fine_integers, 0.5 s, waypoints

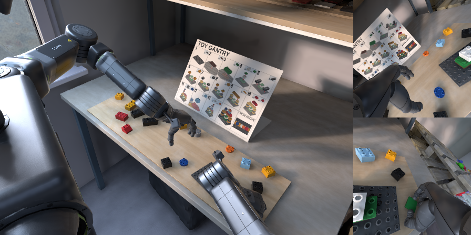R 465 -126 4, 1 0 -100, 83 -56 1, 16, tips 17 25 106, 17 68 108, 6 44 68, -10 40 61, -21 39 55. L 448 185 85, 1 0 -100, -100 -4 -1, 71, tips 15 -4 124, 24 -90 125, 7 -90 125, -10 -40 66, -22 -39 59. Base. Camera 73 -343 705, 43 64 -63, 83 -56 0
46510,-12630,399,27692,14715,42,1558,1705,2509,10644,1716,6754,10767,624,4380,6803,-969,4015,6068,-2128,3935,5496,44813,18544,8474,-22576,21752,-78,7081,1452,-390,12428,2386,-8984,12535,652,-8959,12513,-978,-3995,6557,-2162,-3939,5922,0,0,0

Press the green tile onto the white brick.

46438,-11039,3384,27112,15823,107,1181,1687,2615,10552,1770,6436,10684,623,4381,6666,-970,4120,5900,-2125,4035,5345,44053,26670,8397,-22574,21730,-47,7058,1461,-400,12431,2380,-8945,12530,649,-8979,12515,-979,-3998,6572,-2123,-3955,5824,-40,-33,1
